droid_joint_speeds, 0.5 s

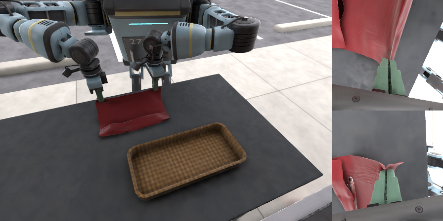R joints 137 51 -112 127 -87 77 147, 411 -218 76, 0 0 -100, -96 -28 0, 1. L joints 126 16 -97 122 90 -82 31, 352 14 76, 1 -1 -100, -96 -27 -1, 2. Torso joints 350. Base. Camera 960 -2 552, -69 8 -72, 9 100 2

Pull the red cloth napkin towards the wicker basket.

[0.05, -0.35, 0.15, -0.71, 0.26, 0.13, -0.38, 0.98, 0.10, 0.13, 0.14, -0.49, 0.17, -0.19, -0.62, 0.99, 0.003, 0.000, 0.000, 0.000]
